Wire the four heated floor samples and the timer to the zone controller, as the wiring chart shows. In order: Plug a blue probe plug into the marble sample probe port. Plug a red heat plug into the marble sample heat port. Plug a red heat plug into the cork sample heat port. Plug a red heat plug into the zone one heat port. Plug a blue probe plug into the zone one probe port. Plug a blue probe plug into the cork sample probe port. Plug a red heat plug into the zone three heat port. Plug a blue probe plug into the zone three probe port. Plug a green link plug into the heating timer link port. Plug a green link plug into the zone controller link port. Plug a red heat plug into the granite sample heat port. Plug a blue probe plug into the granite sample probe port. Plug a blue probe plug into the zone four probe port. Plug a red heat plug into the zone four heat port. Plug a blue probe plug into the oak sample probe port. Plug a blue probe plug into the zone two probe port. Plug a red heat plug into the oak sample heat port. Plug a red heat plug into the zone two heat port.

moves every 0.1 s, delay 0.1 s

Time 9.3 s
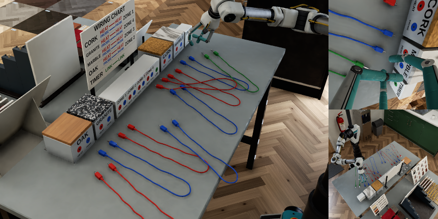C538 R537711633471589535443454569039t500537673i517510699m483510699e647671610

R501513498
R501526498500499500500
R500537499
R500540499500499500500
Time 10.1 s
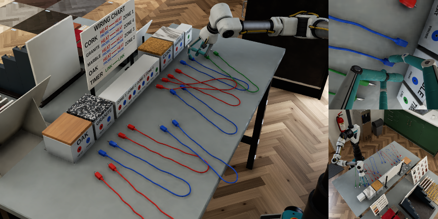C538 R537730633471589535442455568039t500537673i517510699m483510699e649677608

hold
hold
hold
Ri498499500m502498500
Ri490495501m509494501
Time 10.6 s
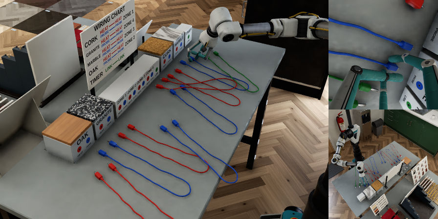C538 R537733633471589535443455568038t500537673i517510699m483510699e650678608

Rm509494501
Ri491495500m509495500
Ri492494499m511494499
Ri490493498m513493498
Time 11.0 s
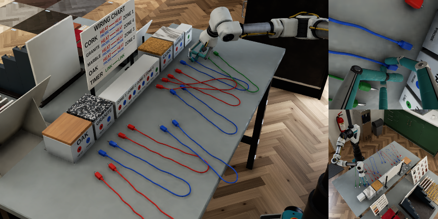C538 R537733633471589535443455568026t500537673i508505700m491505700e650678608

Ri488492497m513492497
Ri486492495m515492494
Ri485493493
Ri486496494m513496494
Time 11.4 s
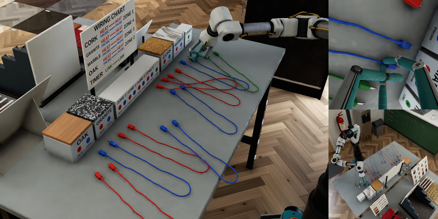C538 R537732633470589535443454568022t500537673i507502701m493502701e649677608

Ri487499494m512498494
Ri486501494m512501495
Ri486503494m513502495
Ri485503494m514502494
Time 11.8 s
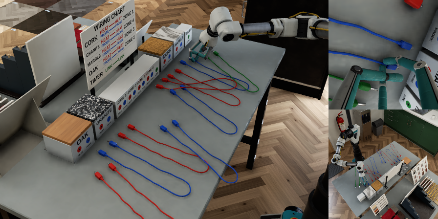C538 R537732633471589535443455568023t500537673i507504699m493504700e650678608

R501498499
R500491499
R501482500500499500500
R501472503500497500500
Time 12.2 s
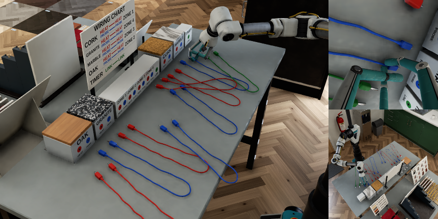C538 R537731633471589535442455568025t500537673i506506699m492506699e649677608

R502467507500493500500
R503472514500488500500
R504481522500484500500
R505491528500481500500
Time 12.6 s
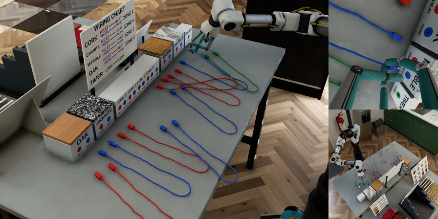C538 R538722637467589531434455560025t500537673i506506699m492506699e652672610

R504497530500481501500
R502502528500482501500
R500506524500485500500
R496507518500490500500
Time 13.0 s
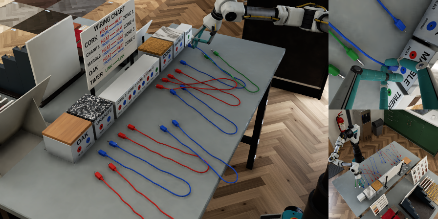C538 R538722646461589523424455547025t500537673i506506699m492506699e655670611

R492505512
R492502505501498501500
R496500501
hold
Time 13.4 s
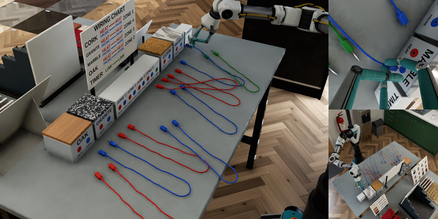C538 R535724650459589521421455541025t500537673i506506699m492506699e653670611

hold
hold
R496499501
R492500503501500501500
R488499504
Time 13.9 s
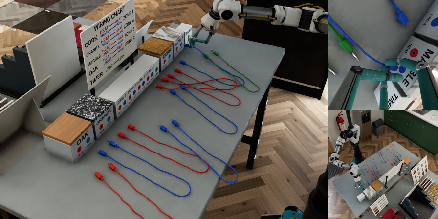C538 R535724651459589521421454541025t500537673i506506699m492506699e653671611

R487497505
R487495505
R486495505
R485496505
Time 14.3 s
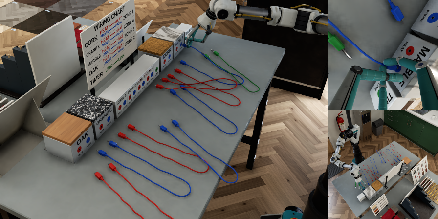C538 R531724653459589521421454541022t500537673i506502698m492503698e647671610

R485496505i498503503m505503503
R488497504i494507503m510506502
Ri491512503m513510502
Ri493514504m509512503
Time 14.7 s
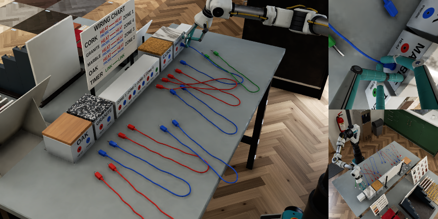C538 R528723655459589521421454541024t500537673i508495698m492495699e643671609

Ri496515503m506514502
Ri498516502m504515501
hold
R498500499e503498502
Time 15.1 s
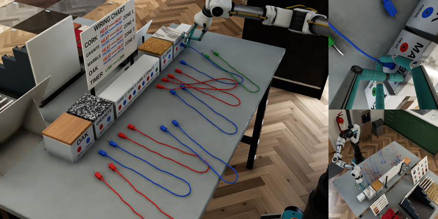C538 R528723655460589521421454541024t500537673i507494700m493494700e643671609

R502500497
R505501496
R506501496
R504500497
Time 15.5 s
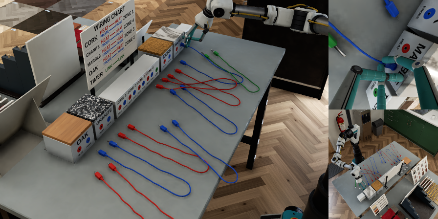C538 R529724654459589522421454541022t500537673i508500700m493500701e645671610

R502499498i496502497m503502497
Ri494501496m502501497
Ri492500496m502501497
Ri490499496m505499497
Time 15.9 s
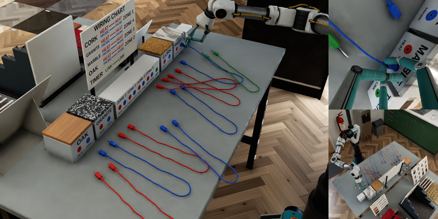C538 R530724654459589522421453541024t500537673i508504700m492504700e647671610

Ri505506498m494505498
Ri507506498m493506498
Ri507506498m492506499
Ri511507501m493504501
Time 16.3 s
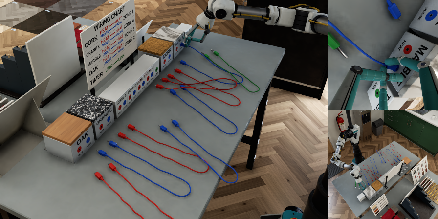C538 R530724654459588522422453541032t500537673i512508697m486509697e647671610

Ri507502502m497500502
Ri503500503m499499502
Ri499498502m501499501
hold
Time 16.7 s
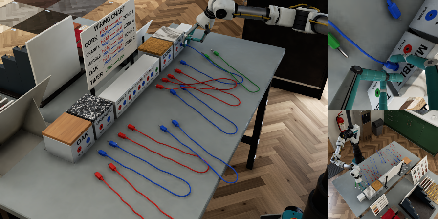C538 R530724654459588522422453541040t500537673i519511699m482510699e648671610

hold
hold
R503491495
R505483488
R502477473500503500500
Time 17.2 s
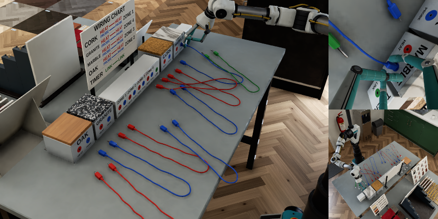C538 R530723653459588522421453541039t500537673i518510699m483510699e649670610

R497477458500505500500
R490481445500507500500
R486486438499508499500
R485492434499509499500
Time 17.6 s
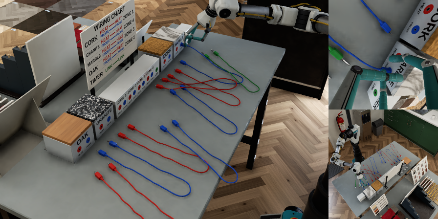C538 R529716639460588524424453545039t500537673i518510699m483510699e646671610

R484497434499509499500e474509490
R485501437500509499500e473511488
R487504443500508499500e474510488
R490505454500506500500
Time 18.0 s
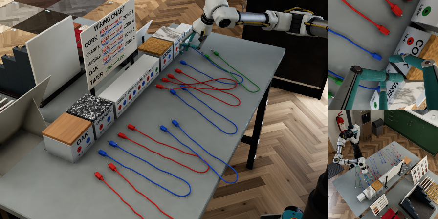C538 R523715617464589528429454554039t500537673i518510699m483510699e637674606

R493504467500504500500
R497502481
hold
R500499497500501500500
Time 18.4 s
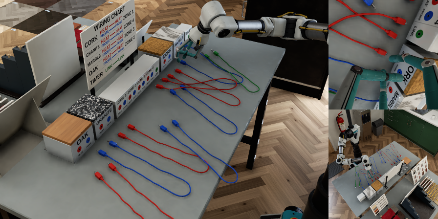C538 R521717606465589530432454557039t500537673i518510699m483510699e633677604

hold
hold
R501505499
R501513498
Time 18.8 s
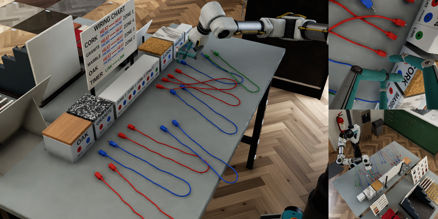C538 R521717606465589530432454558039t500537673i518510699m483510699e632677603

R501523498
R500527498
R501526499
R501522499
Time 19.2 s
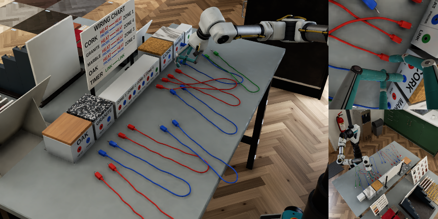C538 R521725606465589530432455558039t500537673i518510699m483510699e634680603

R501517499
R500514498
R500509498
hold
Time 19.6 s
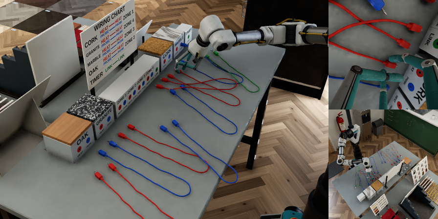C538 R521731606465589530432454558039t500537673i518510699m483510699e635682602

hold
hold
hold
Ri490494501m510494501
hold
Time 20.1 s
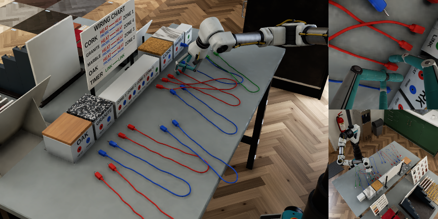C538 R521733606465589530432454558039t500537673i518510699m483510699e635683602

Ri489494500m510494500
R501499499i490494498m509495499
Ri488492497m510494498
Ri485490495m512493497
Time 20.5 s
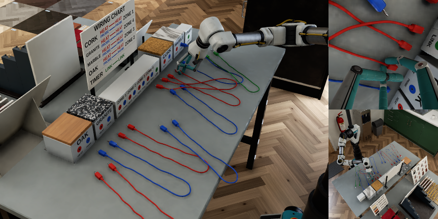C538 R521732606465589530432454558024t500537673i508504701m492504701e635683602

Ri484491494m514493495
Ri485493493m515494493
Ri486496494m514497494
Ri486499494m515500494
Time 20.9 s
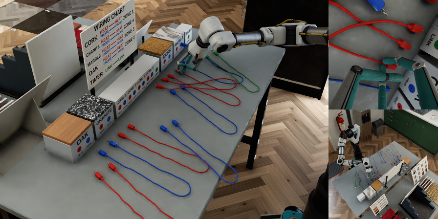C538 R521732606465589530432454558021t500537673i507501700m493501700e635683602

Ri486501494m516502494
Ri486503494m517503494
hold
hold
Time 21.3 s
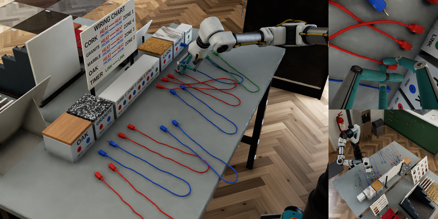C538 R521733606465589530432454558023t500537673i508505699m494505700e635683602

hold
R500490499
R501481500
R503468507500498500500
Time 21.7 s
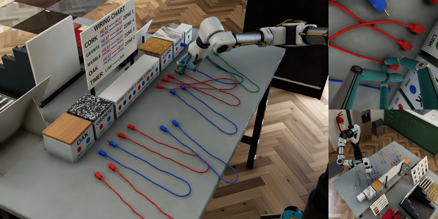C538 R521731606465589530432454558024t500537673i508506699m494506700e634682602

R507463516500496500500e508479511
R512467533500492500500
R517479547500490500500
R521491556499489500500
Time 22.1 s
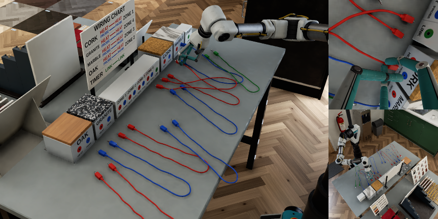C538 R523721613464589528429454553024t500537673i508506699m494506700e640675607

R521498558499489500500
R518505553500490500500
R513509544501492500500
R504510531501495500500
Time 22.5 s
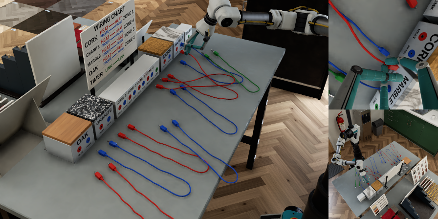C538 R530721633461589522422455544024t500537673i508506699m494506700e649672610

R496508519
R494504509
R496501502
hold
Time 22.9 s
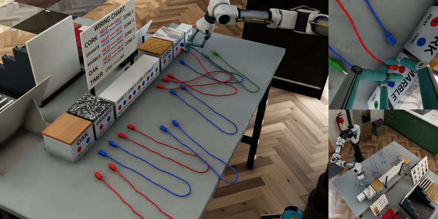C538 R529724640460589521421455542024t500537673i508506699m494506700e648672609

hold
hold
R500499498500499500500
R498499500
R495499503500498500500
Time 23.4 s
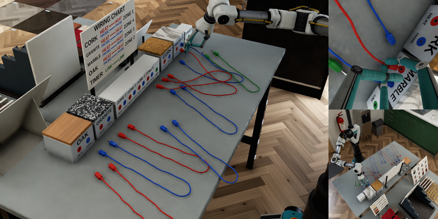C538 R529724640460589521421455541024t500537673i508506699m494506700e648672609

R491498505
R489496505
R488495504
R488495504
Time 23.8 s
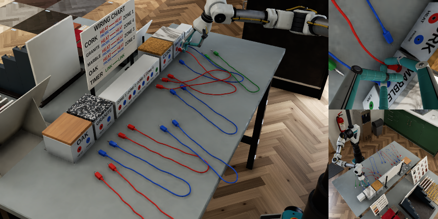C538 R525724642460589520420455540022t500537673i508504699m494503699e643672608

R487495505
R486495505
R487496504i495506503m500508503
Ri490511503m501516505
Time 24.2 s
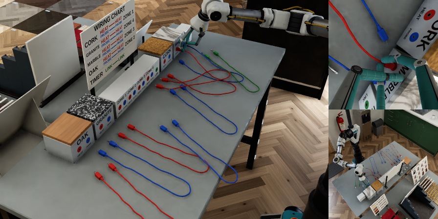C538 R522723643461590520420456540023t500537673i508496698m494495697e639672607

R492498502i489511503m500518505
Ri493513503m498519505
R494498502i496515502m497519504
Ri499517501m496520503
